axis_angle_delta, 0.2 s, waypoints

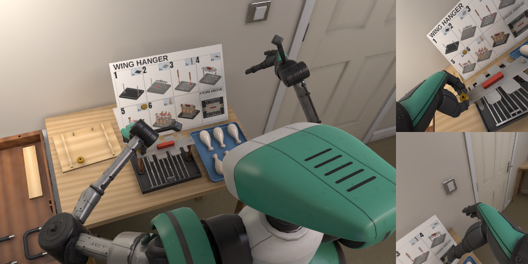R 595 -272 340, 66 40 -64, 51 -86 0, 96, tips 15 -12 123, 21 106 124, 4 106 125, -13 107 122, -28 104 102. L 519 153 145, 0 0 -100, -100 0 0, 17, tips 15 -30 124, 24 -60 126, 6 -62 125, -10 -43 56, -22 -42 51. Base. Camera -262 342 1166, 59 -29 -76, -36 -93 8

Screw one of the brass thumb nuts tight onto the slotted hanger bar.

right position: -0.1 -0.1 0.0; rotation: -0.16 0.99 0.00 0.5; index: 0.0 0.0 0.0; ring: 0.0 0.0 0.0
left position: -0.1 0.0 -0.6; rotation: -0.03 -0.77 -0.64 0.3; gripper: 0.2; thumb: 0.1 -1.0 -0.2; index: -0.1 0.5 -0.2; middle: 0.0 0.5 -0.2; ring: 0.0 0.1 0.0; little: 0.1 0.1 0.0
base: 0.0 0.0 0.0
